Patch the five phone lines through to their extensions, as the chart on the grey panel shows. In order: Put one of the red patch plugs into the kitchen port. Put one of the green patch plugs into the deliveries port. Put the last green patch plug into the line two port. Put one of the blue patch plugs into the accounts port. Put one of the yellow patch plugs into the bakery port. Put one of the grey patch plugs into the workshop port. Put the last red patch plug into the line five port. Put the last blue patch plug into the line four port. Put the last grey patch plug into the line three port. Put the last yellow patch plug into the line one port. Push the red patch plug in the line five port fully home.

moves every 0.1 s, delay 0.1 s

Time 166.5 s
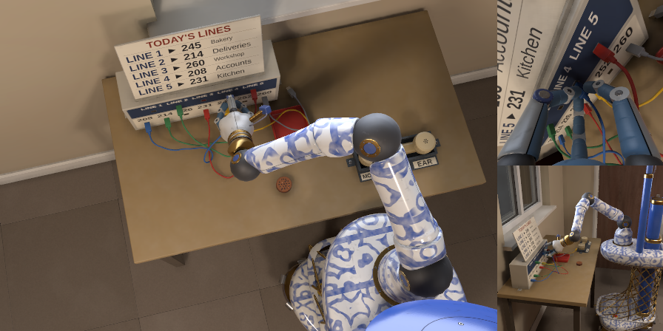C576 R482852381484554583511584447010t500493643i514506646m485506646e556767332

R502499490505499502500t500510495i480491488m522490487
R501499495t500513493i481490488m519490487
R501500498t500515491i480489485m521489484
Rt500496503i506504503m495504503
Rt500498504i506504504
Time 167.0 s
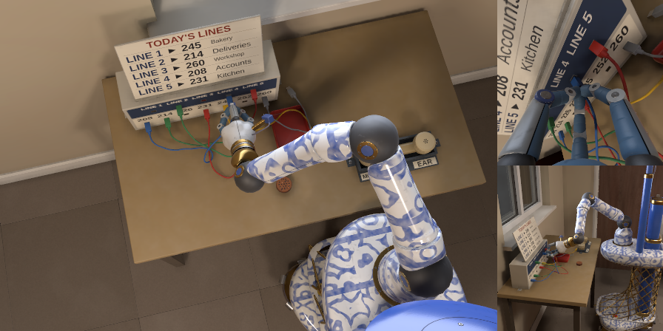C576 R483851378482550585510587451000t500495643i507504643m493504644e556767331

Rt500499503
R500499501t500502501
R499498504t500505500
R498498506t500505500
R498499506500499500500t500506497i491495496m508495496
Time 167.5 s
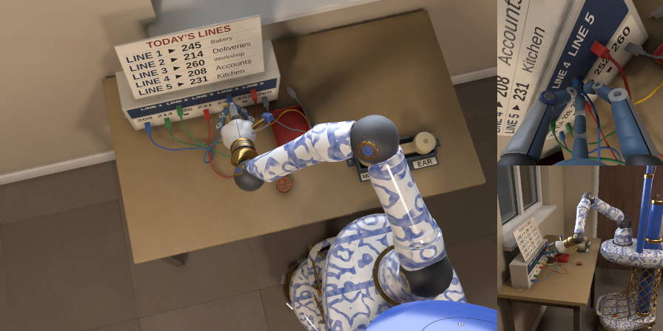C576 R482851379482550585510587451005t500497647i513507647m488507646e556767331

R499499505t500506496i488494494m511494495
R499499506500500500500t500502498i492495496m508495496
R499499507t500501499i493496497
R499500508m508495496
hold
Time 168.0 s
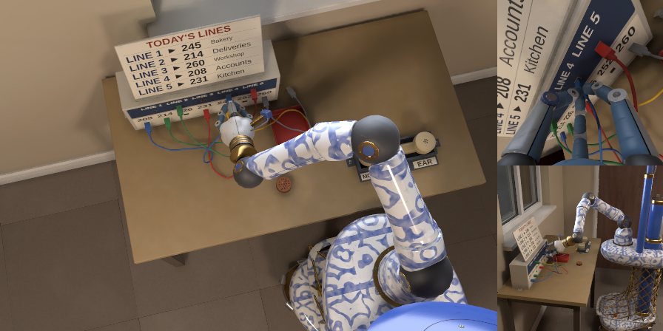C576 R481850380481550584511586451003t500498645i511507646m488507646e556767331

hold
R500501509
R499501511
R499501511
R499501511
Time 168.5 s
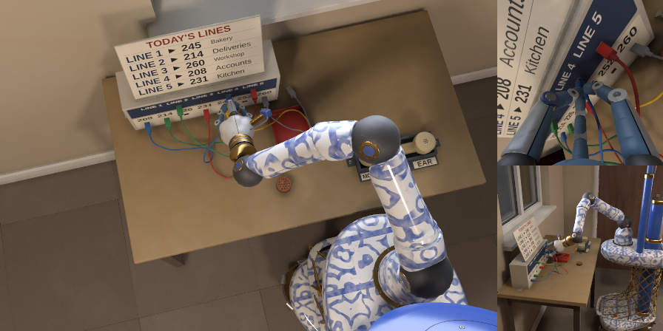C576 R481850381481550584511586451004t500499645i513507647m488508646e556767331

R500501511m507495497
Rt500502499i490496496m507494497
Ri489495495m509493497
Rt500503498i488494494m510493496
Rt500504497i487494493m511492495
R500501511i486493492m512491494
R499501513t500505497i485493492m513491494
R499501514t500505497i484492491m514490493
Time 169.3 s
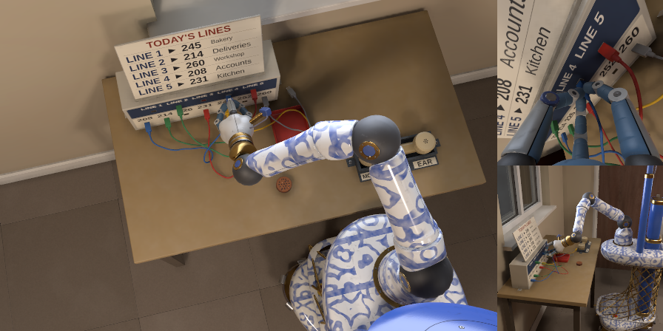C576 R481850382481551584511586451003t500500643i513507646m489508645e556767332

R499501514t500506497i483491491m515490493
R499501513t500506497i482491490m517490491
R500500506t500505497i482492490m519493490
R502501502t500506496i482492490m518493490
R502502503t500507496i481491489m519492489
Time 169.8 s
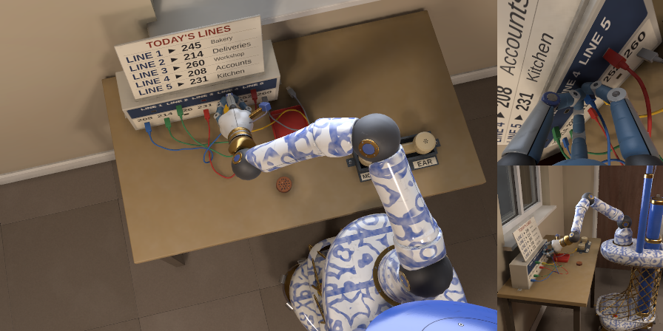C576 R481850385482550585510587451001t500502642i511504645m488503645e557767332

R502502502t500508495i480491488m520492488
Ri479491487m521492487
R500500500t500509494i478491486m522492486
Rt500510493i478490485m523491485
Ri477490484m524491484
Rt500511492i476489483m525490483
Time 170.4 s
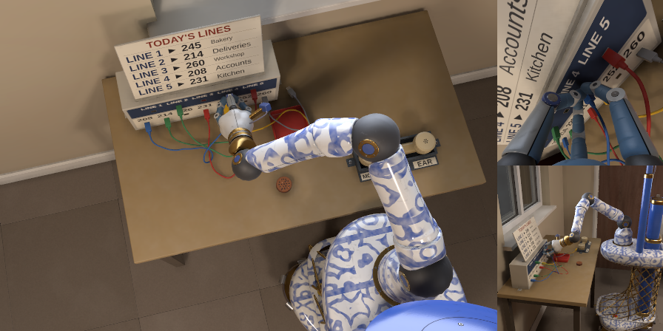C576 R481850385482550585510587451002t500503642i511503645m488502645e556767332

Ri475489482m526490482
Rt500511492
R500500502t500509494i477490485m523491485
R499501504
R498501506t500510493i475489483m525490483
R498501507t500513491i472488480m528489480
Rt500513489i470487476m530488476
R500500503t500509493i474489480m526490481
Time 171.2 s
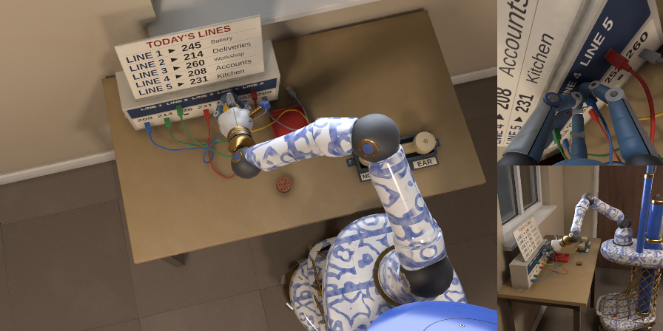C576 R481850386482550585510587451002t500507639i510501645m490501644e556768332

Rt500487507i501505502m499505502
R501502503t500486509i498503503m502504503
R501505503i505508504m500505504
Rm502505503
Rt500486509m504504502
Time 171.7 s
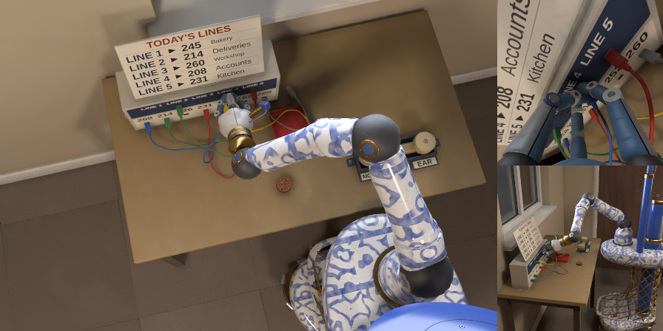C576 R481849385481550585510587451002t500507639i511502646m492497645e556768332

R499501501t500495506i491500497m507503498
Rt500496505i489497496
R499501503
Rm508503497
Rt500495504
hold
R499504504
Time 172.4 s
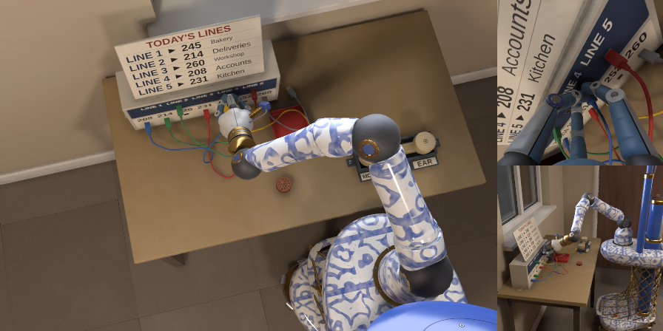C576 R481849385482550585510587451003t500508640i511504647m492498646e556767332

R499506506
R498506507
R498506507
R498505507
R498504507
R499505507
R500506507
R500507507
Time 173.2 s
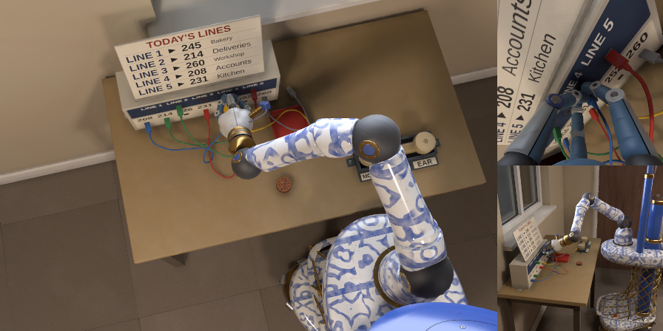C576 R481849385481550585511587452003t500508640i511504647m492498645e557767332

R498508507
R497507507
R496506507
R497506507
R499506507
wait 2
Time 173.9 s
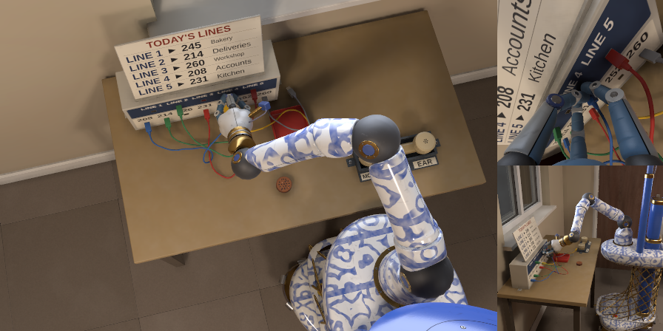C576 R481849385481550585510587452003t500508639i511504647m492498645e556768332

R498506509
R498506510
R498506512
R498506512
R498505512
R498504512
R499505512
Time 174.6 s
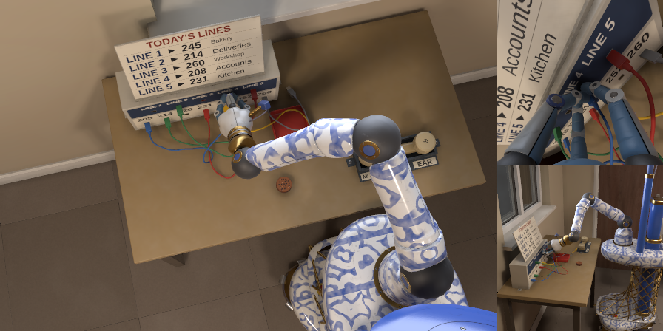C576 R480849386481550585511587451003t500509639i511504647m492499645e557767332

R500506512
R499507512
R498508512
R497507511
R496506511
R497506512
R498506512
hold
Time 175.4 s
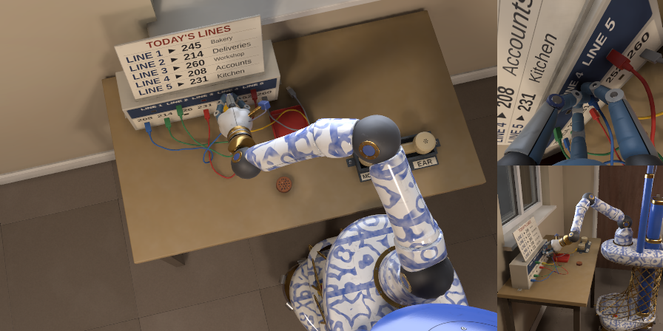C576 R480849386481550585511587451003t500510639i511504647m492499645e556768332

hold
R499504506t500492506i493498497m505501499
R500503501t500483507i498501498m499504500
R500502500t500475508i505505500m492508502
R500502499t500472507i507507500m490510502
R500500498t500476507m493512502
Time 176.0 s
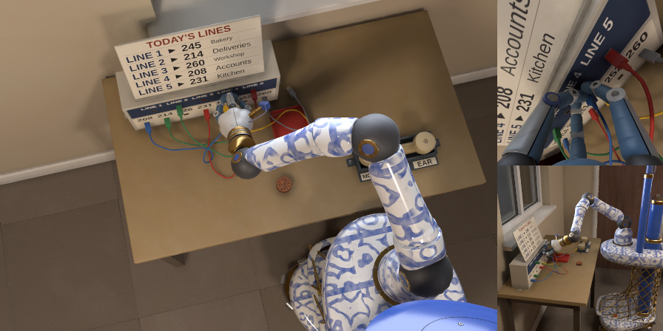C576 R481850385482550585510587451010t500492644i514506646m486504646e556767332

R501500496t500489501i504505500
R502501494t500492501i502502500
R503503491t500494501
R503504488t500498501
R503503489
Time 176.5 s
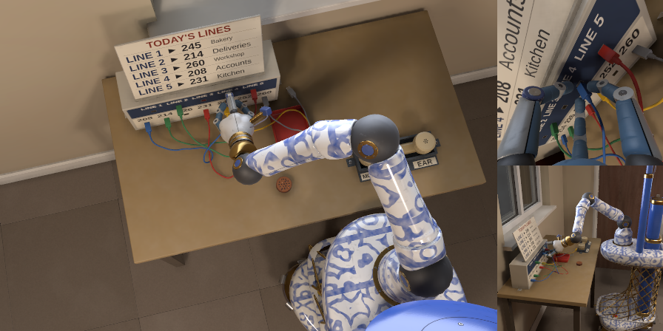C576 R482851381482550585510587451025t500479646i518511647m483510646e556767331

R503503491
R502502494
R501501497
hold
R500500500
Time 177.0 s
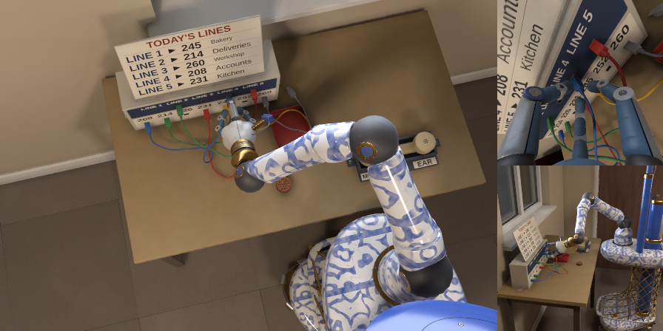C576 R482852378482550585510587451025t500480646i518511647m483510646e555766331

hold
Rt500502500i498498500m502499500
R499502501t500504500i496497500m504498500
R498504501t500504500
Rt500504500i495498500m504498500
R500501501t500504500i495498500m504498500
R500500501t500504500i495498500m504498500
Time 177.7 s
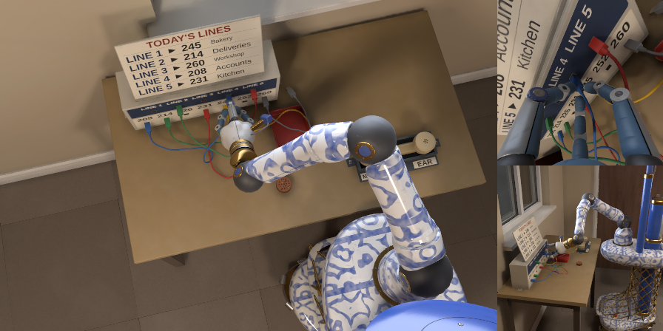C576 R482853378482550585510587451014t500485646i513508647m487507647e555767331

Rt500504500i495497500m504497500
Rt500504500i495497500m504497500
Rt500499500i495497500m505497500
R500500501t500504498i494496497m506497497
Rt500515492i481489487m519489487
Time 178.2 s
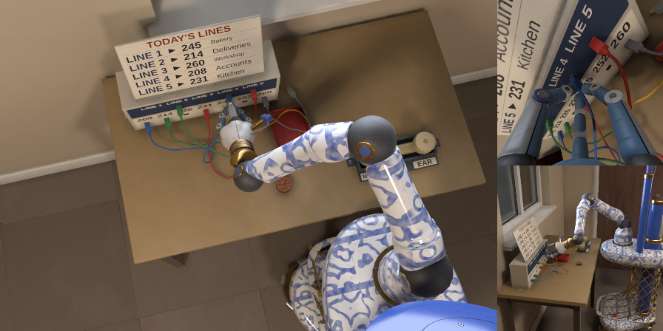C576 R482853378482550585510587451007t500487647i509505648m491505648e555767331

Rt500524486i471483475m529484476
Rt500526484i468481471m532482472
Rt500522486
Rt500520487i469482472m529486475
Rt500515491i474486479m526489481
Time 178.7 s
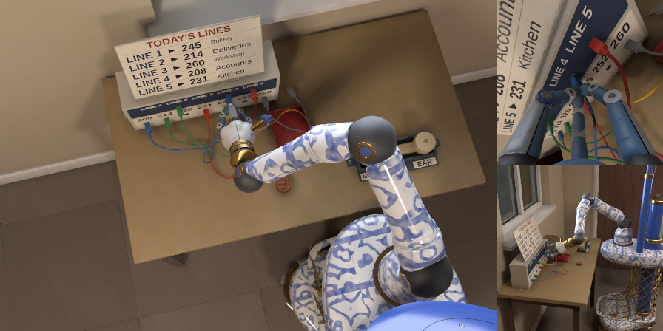C576 R482852378482550585510587451000t500495643i507503646m492501646e555767331

Rt500511493i479489484m522491485
R499501503t500507496i483491489m517494489
R499500504t500503498i488494493m512497493
R500499506t500499501i494497497m507500497
R499499508m508499497
R499499510i493496496
R499500509
